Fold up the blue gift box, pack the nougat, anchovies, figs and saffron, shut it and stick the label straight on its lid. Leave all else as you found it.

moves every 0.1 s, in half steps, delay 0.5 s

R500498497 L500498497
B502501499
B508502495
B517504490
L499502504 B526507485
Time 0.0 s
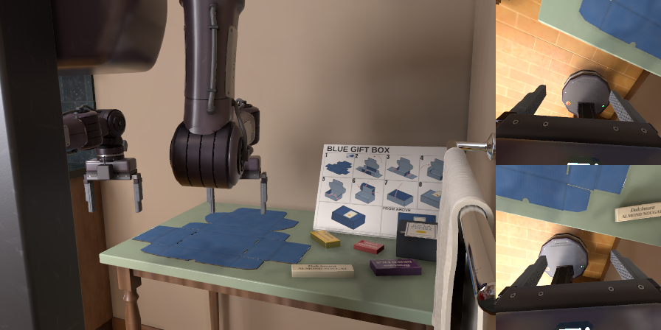C510 R487566479500600500599500489110e482518390 L411568494500600500599500489110e376518410

R499502507 B534509481
B540510477
B545510474
B548511471
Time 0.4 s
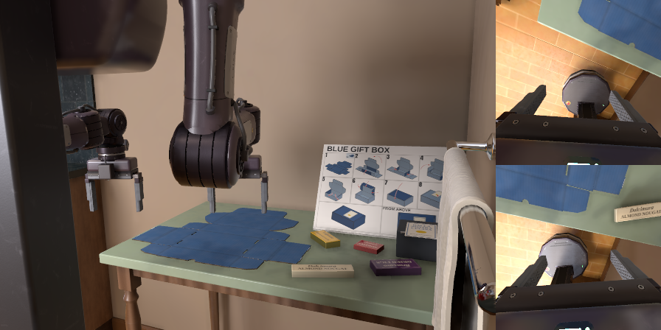C510 R488566480500600500599500488110e482518391 L411567495500600500599500488110e376518412

B550512470
B552513469
B552512469
B551512470
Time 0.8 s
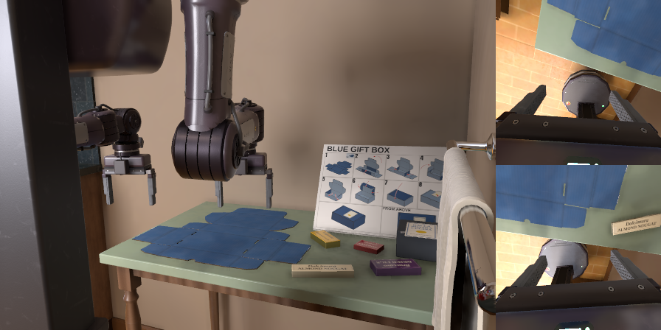C510 R492566493500600500598500481110e480518403 L416568513500600500598500481110e376518429

B548512472
B543511475
B538509478
B531507482
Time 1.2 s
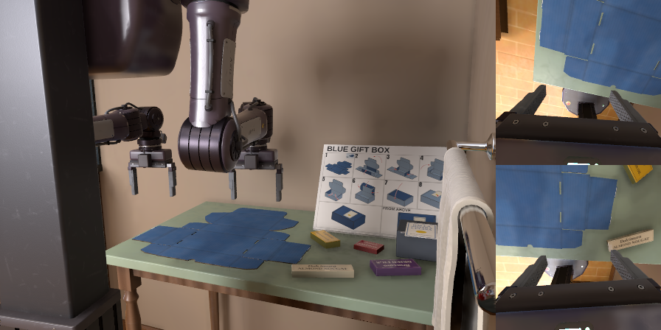C510 R499566510500600500596500472110e479518421 L426568537500600500596500472110e378518457

B523506486
B516504490
hold
hold
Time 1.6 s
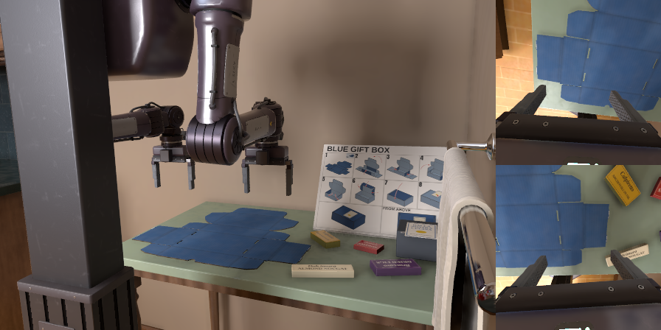C510 R507566525500600500593500464110e480518438 L437568558500600500593500464110e382518483

hold
hold
hold
hold
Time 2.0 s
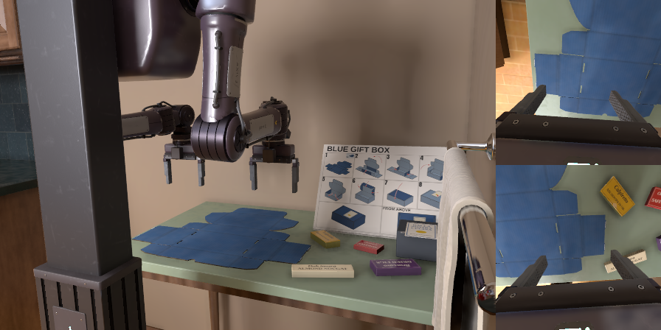C510 R512566531500600500592500461110e481518446 L442568567500600500592500461110e385518496

R488516483501500501460 L484514482499500499460
R475532459501500504460 L464528457499500496460
R464544437501502504460 L446540434499502496460
R456552427503502506500 L439548425499502496500
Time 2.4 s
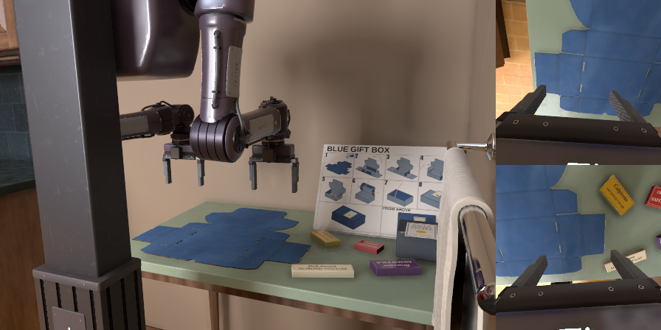C510 R511566530500600500592500461110e481518447 L442567566500600500592500461110e385518496

R456560424503500506460 L435554423497500494460
R459566427503500506467 L436558428497500494469
R466576443501502504500 L447570437499502496500
R474582458501502504500 L461580451499502496500
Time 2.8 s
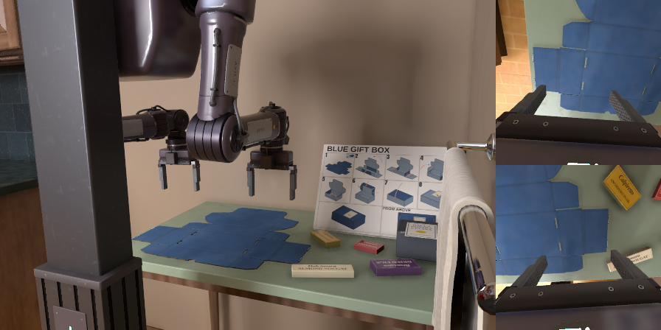C510 R508571526498600501592502461110e479518442 L437572561502600499592498461109e382518491

R487574476 L477576472
R496556490 L490560490
R500530500 L497532500
L499510499
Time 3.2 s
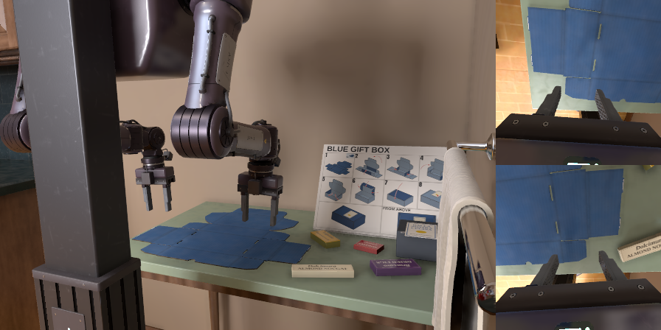C510 R499585509494600502591507460062e476513426 L423585545506600497591494460057e375514472

hold
hold
hold
hold
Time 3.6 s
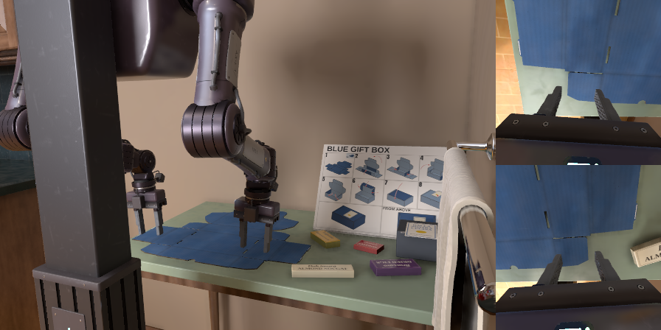C510 R497600505492600503591508459056e481512422 L419600539507600496591492459057e374513467

hold
R500498497 L499498499
R499498496
hold
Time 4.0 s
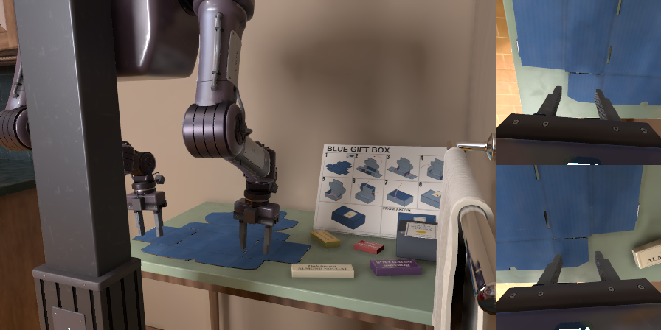C510 R496600505493600503591508459056e481513422 L419600539507600496591492459057e374513468

hold
hold
R497526500 L503526494
R494550500 L504550493
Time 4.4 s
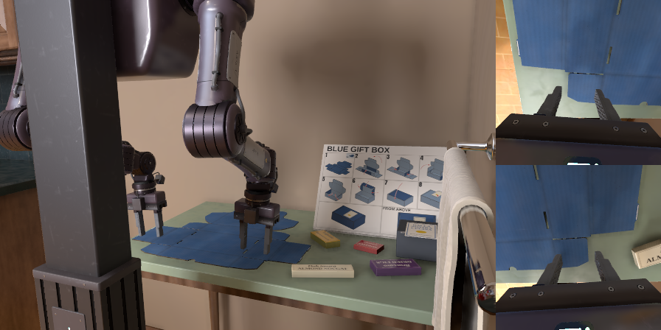C510 R497600505493600503591508459056e481513422 L419600539507600496591492459057e374513468

R494546500 L503546494
R496530499 L503528497
R499514499 L500514497
L500506497501500499500
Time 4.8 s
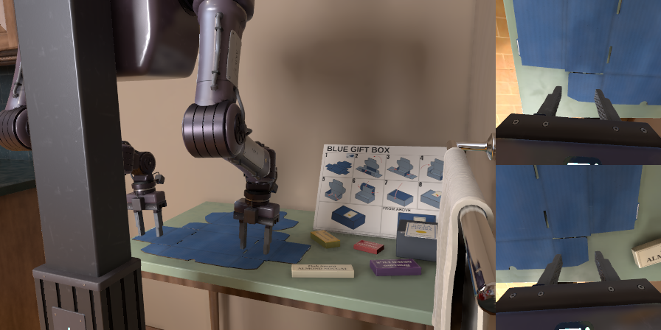C510 R496600505493600503591508459056e481512422 L419600539507600496591492459057e374513468

hold
hold
Le496502504
Le485502513
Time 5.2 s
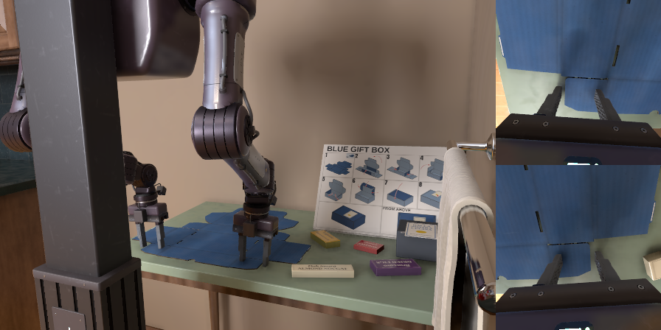C510 R496609505493600503591508459056e484514425 L420609538507600497591492459057e375514471

Le478502517
Le476502522
R496506499 L503506497499500499500e481502517
R492504500 L506504494e492502509
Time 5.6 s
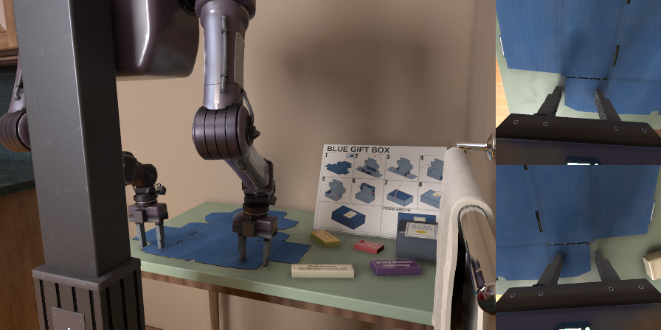C510 R496609505494600503591507459056e485514425 L420609538507600497591493459057e374514471

R487502502 L510502493
R485500505 L514498491
R483490503 L515490490
R483470503 L511470494
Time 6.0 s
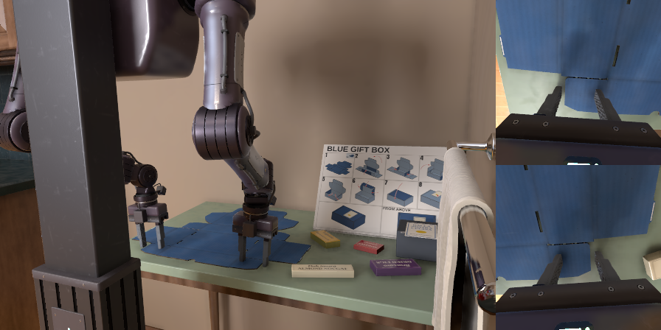C510 R496609505494600503591507459056e485514425 L420609538506600497591493460056e369514475

R480452506503498503500 L517452491499500496500
R473444510506498508500 L525444485496500490500
R462446513509500517500 L535446481494500483500
R454452519510500524500 L545452477491502478500
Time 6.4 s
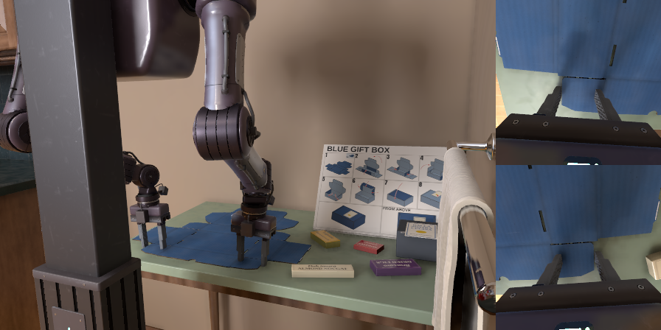C510 R494609506494600502591507459057e485514425 L422609538506600497591493460057e368514476

R455464518509498522500 L543464478490502476500e567492462
R470484510506500514500 L525484485e531500491
L510500493e495506514
Le481508523
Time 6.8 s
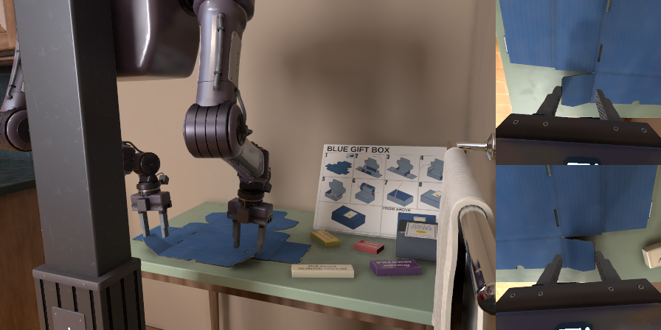C510 R491598507491599504591510460057e481513422 L424598537510599496591490460058e369513472

Le476506527
Le475506529
Re513504501
Re531508499
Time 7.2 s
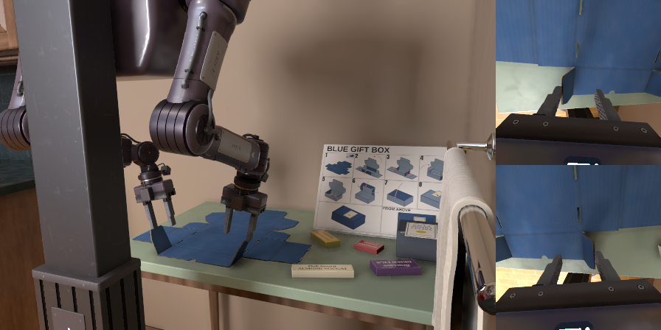C510 R485592510480598509589522460056e467511426 L430592534520598492589478461057e378512466

Re537508499
Re540508499
R493504502501498504488e538508501 L506504494499500496487
R472498509506498514500e499506513 L525498485494500486500
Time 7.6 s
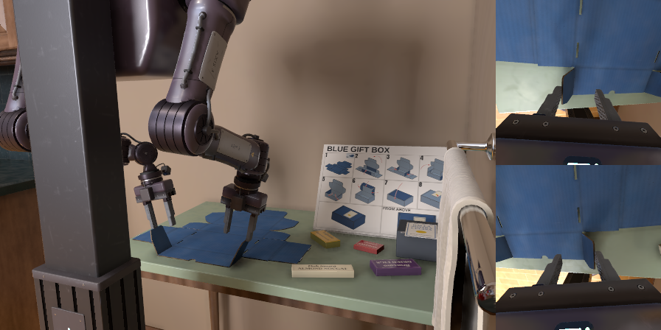C510 R485591510480598509589522460056e467511426 L430592534520598491589478461057e372514471

R449492521512500525484e455502529 L548492477488500475483
R440506525513500529500e455502535 L557506472485500472500
R445530522513500529500 L552528475487500473500
R459548516510500524500 L538546481488500478500
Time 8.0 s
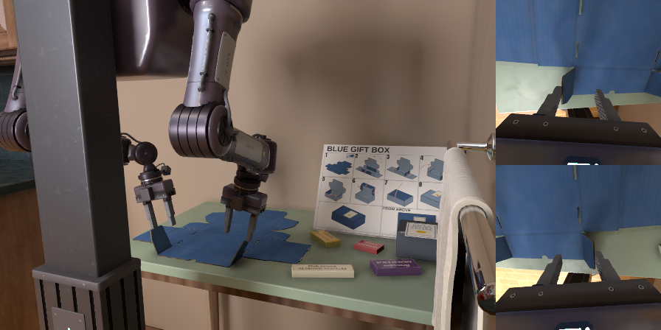C510 R485592510480598509589522460056e475513425 L431591534520598491589478461057e371514472

R471554513507500518500 L528554488493500482500
R482550507506500511500 L518550493497500489500
R492548500 L506548494499500496500
R497530497 L499528496
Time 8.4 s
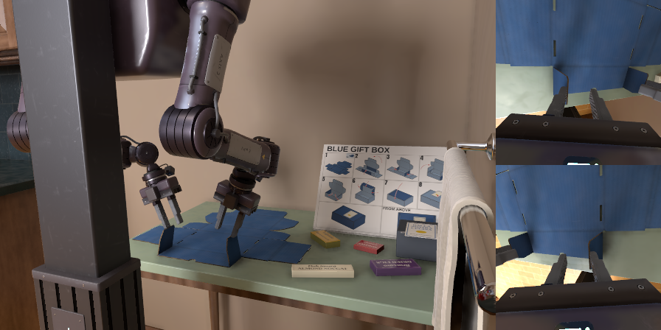C510 R475590514464592516584539463039e471513430 L440590529536592484584461462039e381514469

L497510497
hold
L497504497
hold
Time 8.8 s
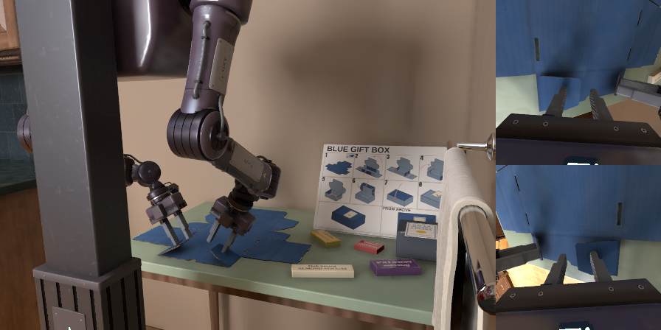C510 R470602517454587520579550465040e472515434 L446602527546587480579450465040e383515473

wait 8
R501468496494500489504 L496468499503500511505
R504432496490500479510 L493430499509500522511
R508412494488500472500 L490412502515500528500
R515416493488500469516 L483416506515500531512
R535442504490500476500 L479442527510500524500
